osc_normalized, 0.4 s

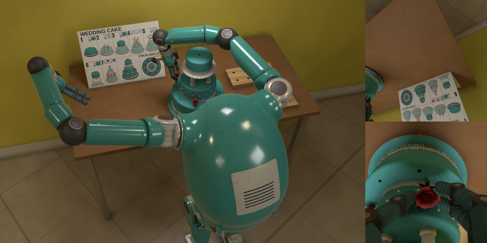R 537 24 887, -11 -25 -96, 93 -36 -1, 23, tips 0 -21 145, 12 19 147, -12 19 146. L 449 540 1026, 25 -24 -94, 69 72 0, 126, tips 0 102 126, 12 -101 129, -12 -102 128. Base. Camera -726 485 2104, 61 -24 -76, -37 -93 0

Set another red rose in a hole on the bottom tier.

[-0.059, 0.013, -0.027, -0.005, -0.001, 0.023, 0.87, 0.000, 0.000, 0.000, 0.000, 0.000, 0.000, 0.000, 0.000, 0.000, 0.000, 0.000, 0.000, 0.000, 0.000, 0.000, -1.00, 0.000, 0.000, 0.000, 0.000, 0.000, 0.000, 0.000, 0.000, 0.000, 0.000, 0.000, 0.000]
